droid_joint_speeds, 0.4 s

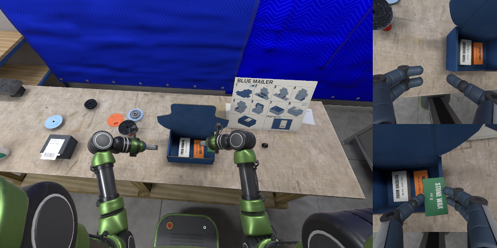R joints -7 -9 118 40 -84 95, 470 -101 1035, 34 4 -94, 0 -100 -4, 37, tips 0 -28 145, 12 24 146, -12 28 147. L joints 20 -12 121 57 -104 77, 432 205 1054, 36 -21 -91, -8 -98 19, 40, tips 0 29 130, 12 -28 131, -12 -28 131. Torso joints 800. Base. Head 3 57. Camera 102 4 1792, 54 3 -84, 5 -100 0

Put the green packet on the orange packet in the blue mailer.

[-0.27, 0.14, -0.16, -0.23, 0.12, 0.25, 0.83, 0.000, 0.003, 0.000, 0.000, 0.000, 0.000, 0.000, 0.000, 0.000, 0.00, -0.01, 0.01, 0.00, 0.00, 0.00, 0.68, 0.000, 0.000, 0.000, 0.000, 0.000, 0.000, 0.000, 0.000, 0.000, 0.000, 0.000, 0.000, 0.000, 0.00, 0.00]
